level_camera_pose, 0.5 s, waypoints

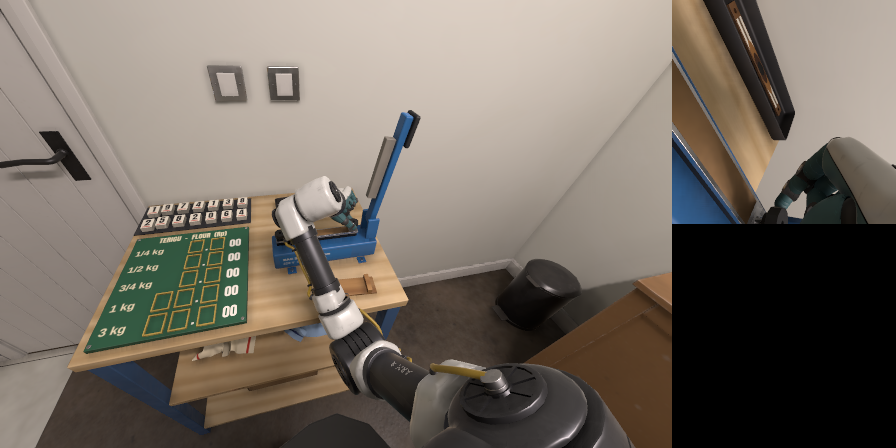R 65 447 515, 60 79 14, -23 0 97, 13, tips 15 26 124, 15 62 125, 7 45 63, -10 42 56, -22 41 51. Base. Head -35 37. Camera 555, 4 67 75, 100 -5 0
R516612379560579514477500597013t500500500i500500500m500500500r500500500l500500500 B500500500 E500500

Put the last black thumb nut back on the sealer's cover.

R516613379560579514477500597000l501499500
